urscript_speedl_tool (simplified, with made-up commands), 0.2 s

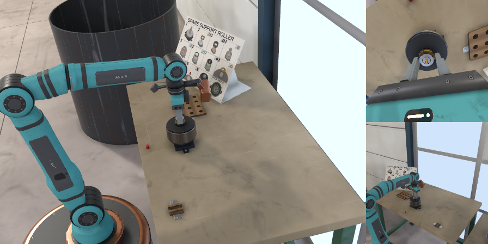R -105 938 1328, 0 100 0, -5 0 100, 41. Base. Camera 1063, -6 59 81, 100 10 0

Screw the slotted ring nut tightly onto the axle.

speedl(in_tool([0.000, 0.000, 0.000, -0.01, 0.02, -2.06]), a=5)
rq_move(161)
set_base([0.000, 0.000, 0.00])
